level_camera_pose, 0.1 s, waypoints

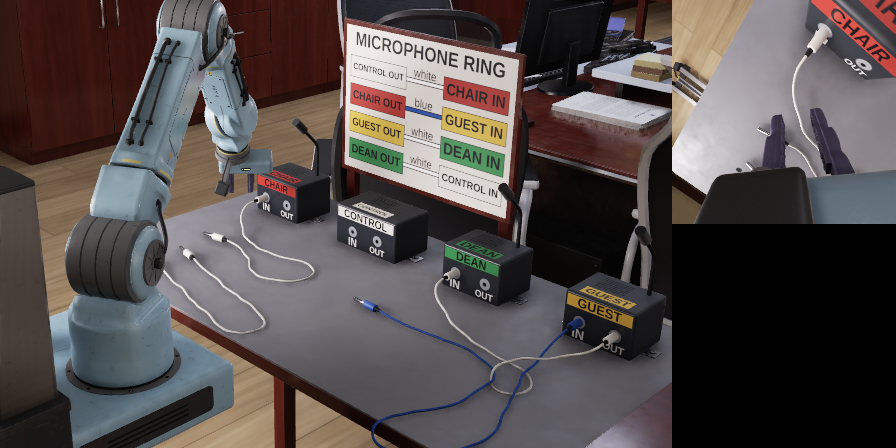R -198 716 1909, -4 90 42, 100 0 8, 27. Base. Camera 814, 1 39 92, 100 -1 0
R451679727496590542600500508027 B500500500

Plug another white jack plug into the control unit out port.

R449680718478591536587501550027
